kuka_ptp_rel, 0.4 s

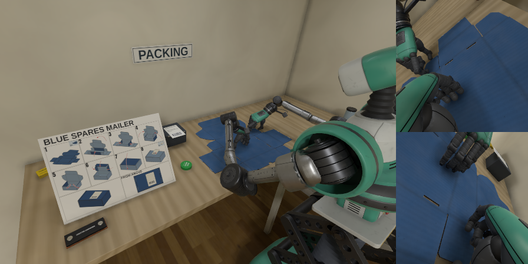R joints 54 29 -29 69 76 -76 -70, 614 -175 801, 16 6 -99, 18 98 9, 31, tips 15 14 108, 16 77 107, 6 44 74, -10 41 66, -21 39 60. L joints 52 22 -40 87 70 -81 -47, 524 29 817, 2 0 -100, -8 100 0, 74, tips 15 -2 125, 21 -94 125, 4 -88 125, -12 -91 122, -28 -92 108. Torso joints 207. Base. Camera -102 737 1456, 70 -48 -52, -55 -83 3

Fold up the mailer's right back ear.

R: PTP_REL {A1 1.74, A2 0.68, A3 0.47, A4 2.00, A5 0.22, A6 -2.34, A7 2.60}
R: GRIP(22.2)
R: SET_thumb({thumb_x 0.2, thumb_y 0.6, thumb_z -0.9})
L: GRIP(58.8)
L: SET_thumb({thumb_x 0.3, thumb_y -4.3, thumb_z -0.6})
L: SET_index({index_x 0.1, index_y 2.2, index_z -0.1})
L: SET_middle({middle_x 0.3, middle_y 11.0, middle_z -2.4})
